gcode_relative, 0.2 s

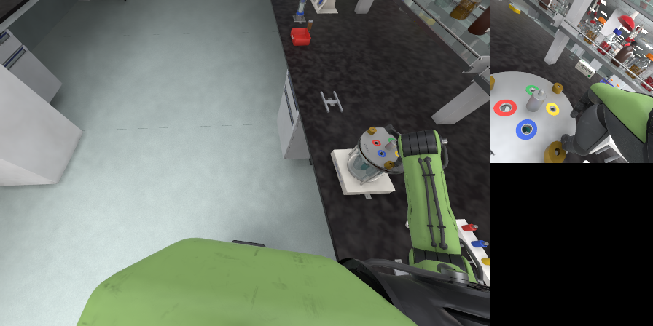R 492 -497 1038, 6 -12 -99, 38 -91 14, 19, tips 16 28 123, 15 79 125, 7 43 74, -10 41 66. Base. Camera 114 7 1589, 48 7 -87, 13 -99 0

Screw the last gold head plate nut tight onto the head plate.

G91 G1 X-5.3 Y5.7 Z0.4 A0.0 B0.0 C0.1 S25.1
M100 (thumb) -2.2 -4.3 0.7
